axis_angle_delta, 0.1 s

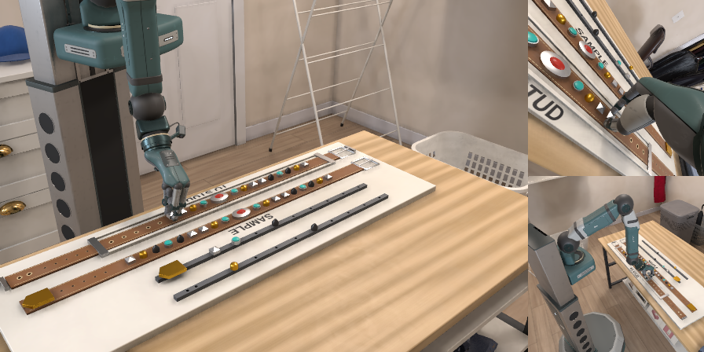R 449 -243 756, -5 -17 -98, 94 -33 1, 5, tips 15 32 125, 16 59 125, 7 44 68. Base. Camera 1165 -978 1382, -48 74 -47, 84 55 0

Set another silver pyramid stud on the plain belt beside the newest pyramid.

position: 0.0 0.0 0.0; rotation: -0.66 0.43 -0.61 0.2; gripper: 0.4; index: 0.0 0.0 0.0; middle: 0.0 0.0 0.1
